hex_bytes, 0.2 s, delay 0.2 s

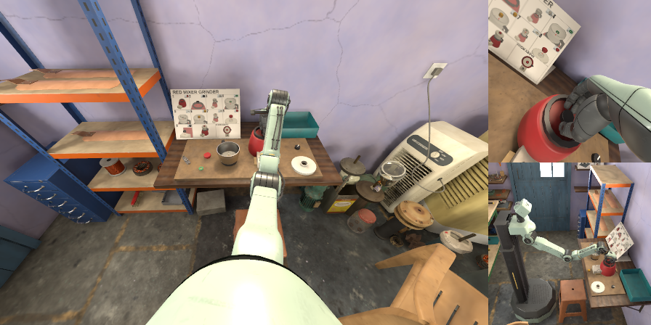R 109 513 738, 1 100 1, -5 -1 100, 31, tips 21 32 148, 30 82 149, 8 81 149, -13 48 78. Base. Head 0 46. Camera 665, 0 72 70, 100 0 0

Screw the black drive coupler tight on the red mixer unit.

80080080080480D502A9D8098238027FF7F27FF800800800800800800800800800800800
